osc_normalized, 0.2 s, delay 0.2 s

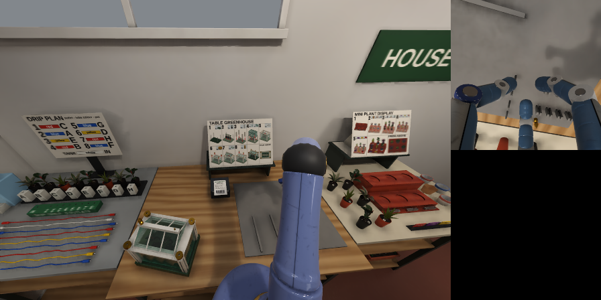R 504 -247 166, 0 0 -100, 96 -28 0, 28, tips 0 -22 147, 19 11 146, -19 11 147. Base. Camera 28 143 805, 81 -8 -58, -9 -100 0

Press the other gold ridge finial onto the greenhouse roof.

[0.060, -0.290, -0.066, 0.000, 0.000, 0.000, 0.61, 0.000, 0.000, 0.000, 0.000, 0.000, 0.000, 0.000, 0.000, 0.000, 0.000, 0.000, 0.000]
